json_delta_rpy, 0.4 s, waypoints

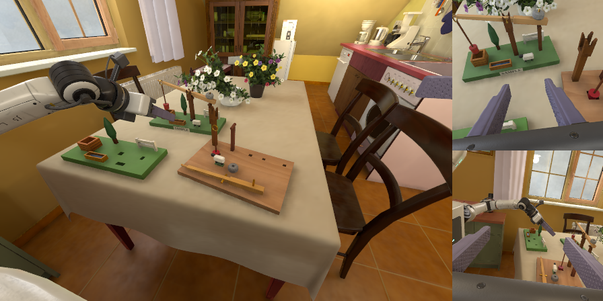R 374 -113 356, -1 100 -7, 100 1 -1, 128. L 547 438 169, 79 6 -61, 6 -100 -1, 60. Base. Camera 150 35 418, 73 32 -60, 40 -92 0

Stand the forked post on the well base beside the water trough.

{"right": {"position": {"x": 0.1, "y": -0.1, "z": 0.0}}, "left": {"position": {"x": 52.1, "y": -105.3, "z": 30.4}, "rotation": {"roll": -0.4, "pitch": -2.2, "yaw": -4.5}, "grip": 0.41}, "base": {"forward": -0.2, "left": 0.0, "turn_left": 0.0}}
